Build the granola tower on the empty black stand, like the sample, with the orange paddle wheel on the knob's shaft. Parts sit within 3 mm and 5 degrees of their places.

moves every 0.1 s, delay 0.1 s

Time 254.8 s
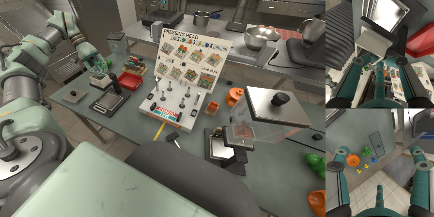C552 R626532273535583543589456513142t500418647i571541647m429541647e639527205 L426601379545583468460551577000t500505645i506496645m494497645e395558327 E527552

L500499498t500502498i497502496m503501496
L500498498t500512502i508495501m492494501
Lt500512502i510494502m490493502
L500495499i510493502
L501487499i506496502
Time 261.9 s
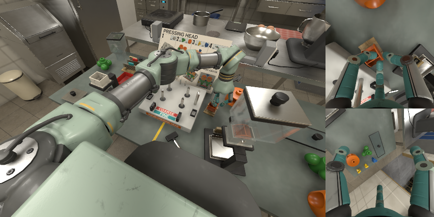C552 R626532273535583543589456513142t500418647i571541647m429541647e638527205 L573628353511599489581485443016t500516646i514492647m486492647e499564336 E527552

hold
hold
hold
Lt500496500i496502500m504502500
Lt500495500i496503500
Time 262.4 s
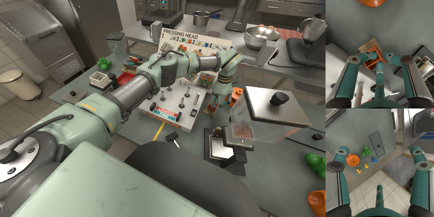C552 R626532273535583543589456513142t500418647i571541647m429541647e638527205 L573630353511599489581485444016t500516646i514492647m486492647e500565336 E527552

Lt500495500i495503500m505503500
Lt500495500i495503500m505503500
Lt500499500i495503500m505503500
Li494503499m506503499
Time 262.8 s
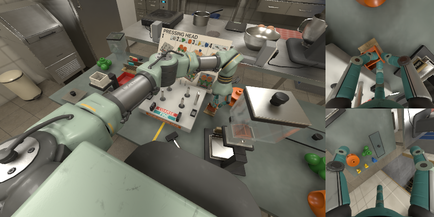C552 R626532273535583543589456513142t500418647i571541647m429541647e638527205 L573630353511599489581485444007t500511647i510494647m490494647e500565336 E527552

Lt500496498i495503497m505503497
Lt500489495i489506493m511506493
Lt500484492i483510488m517510488
Lt500483491i481511486m519511486
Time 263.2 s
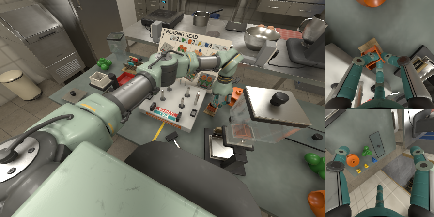C552 R626532273535583543589456513142t500418647i571541647m429541647e638527205 L573630353511599489581485443003t500511647i508495647m492495647e500565336 E527552

L498497499i481512486m519512486
L498490499i482512487
L498479500
L498463502502498499500e498482503
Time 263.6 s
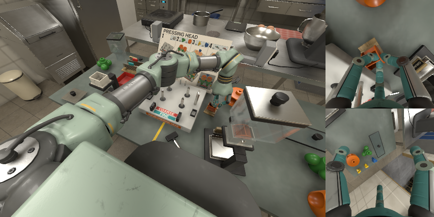C552 R626532273535583543589456513142t500418647i571541647m429541647e638527205 L573630353511599489581485443001t500509647i507495647m493495647e500565336 E527552

L497448505505496498500e493473506
L495437510508493497500e488468508
L492430516510489496500
L486429523510485496500
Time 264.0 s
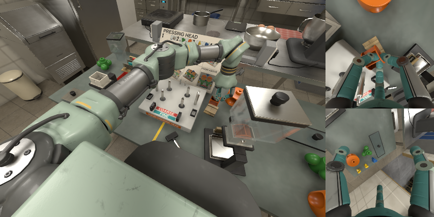C552 R626532273535583543589456513142t500418647i571541647m429541647e638527205 L572617355513599493583486446001t500509647i507495647m493495647e497557338 E527552

L479432529508482497500
L467440533505479498500
L455451534502477499500
L442467531499475499500
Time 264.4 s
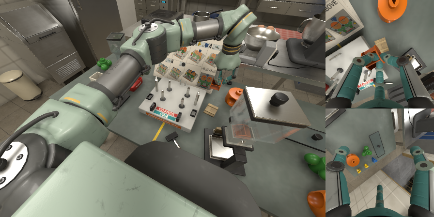C552 R626532273535583543589456513142t500418647i571541647m429541647e638527205 L567596364516599505591487460001t500509647i507495647m493495647e490545341 E527552

L433482526496473499500
L431496519493473500500
L435504513491474500500
L445510508491478500500
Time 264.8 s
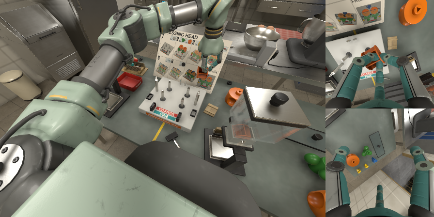C552 R626532273535583543589456513142t500418647i571541647m429541647e638527205 L549588373516599507598485487001t500509647i507495647m493495647e473541346 E527552

L457512504491482500500
L472509502494488500500
hold
hold
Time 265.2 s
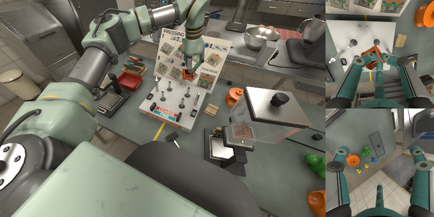C552 R626532273535583543589456513142t500418647i571541647m429541647e638527205 L534592375515599501598485510001t500509647i507495647m493495647e460544348 E527552

Lm518513487
hold
hold
B497502505
B489509518
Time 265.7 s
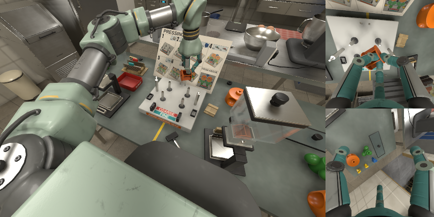C552 R626532273535583543589456513142t500418647i571541647m429541647e638527205 L533592375515599500598485512001t500510647i507495647m493496647e459544348 E527552

B477519537
L493497498 B466527554
B460531564
Li483513487 B459532564
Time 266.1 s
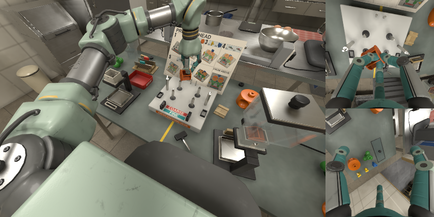C552 R624533273534584542589457513142t500418647i571541647m429541647e635527204 L531592374514599500598486512001t500510647i507495647m493496647e455544347 E527552

B464528556
B474521541
B487510522
hold
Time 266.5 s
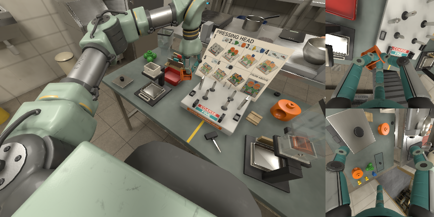C552 R626531273536583543588455513142t500418647i571541647m429541647e641527205 L534592375516599500598484512001t500510647i507496647m493496647e463544349 E527552

hold
hold
hold
hold
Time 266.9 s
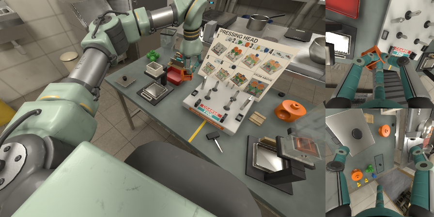C552 R626533273535584542589457513142t500418647i571541647m429541647e637527205 L533593375514599500598486512001t500510647i507496647m493496647e458544348 E527552

hold
hold
hold
hold
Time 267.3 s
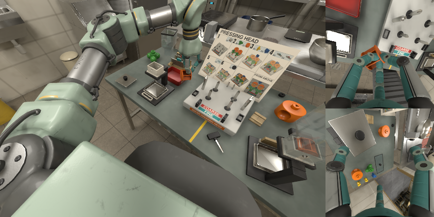C552 R626532273535583543589456513142t500418647i571541647m429541647e639527205 L533592375515599500598485512001t500510647i507496647m493496647e460544348 E527552

hold
hold
hold
Lm517513487
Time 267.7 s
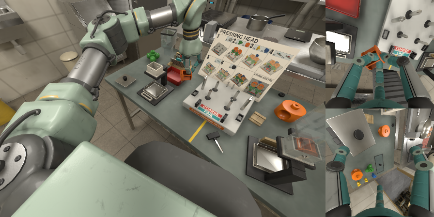C552 R626533273535583543589456513142t500418647i571541647m429541647e638527205 L533592375514599500598486512001t500510647i507496647m493496647e459544348 E527552

L497496500500498500500
L492490503500495500500
L483482508500489501500
L472475514500483501500
